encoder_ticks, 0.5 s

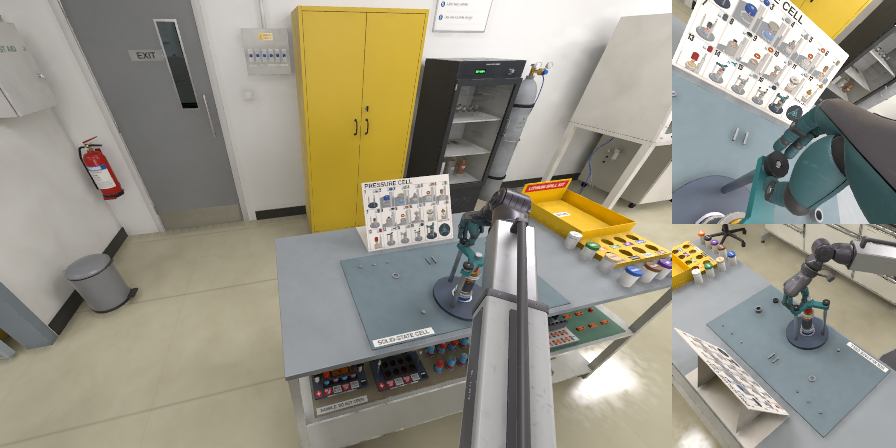R joints 22 105 171 14 -71 -23, 745 -215 225, 0 0 -100, 100 2 0, 30, tips 15 24 122, 24 69 123, 6 70 123, -8 32 78, -18 32 70. Torso joints 609. Base. Camera 42 175 757, 82 5 -57, 5 -100 0
2294,3240,171,2208,1245,1783,30,15,24,122,24,69,123,6,70,123,-8,32,78,-18,32,70,609,0,0,2048

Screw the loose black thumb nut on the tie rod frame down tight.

2293,3238,170,2208,1247,1783,7,17,49,114,22,52,120,6,55,119,-8,31,74,-17,31,66,609,0,0,2048
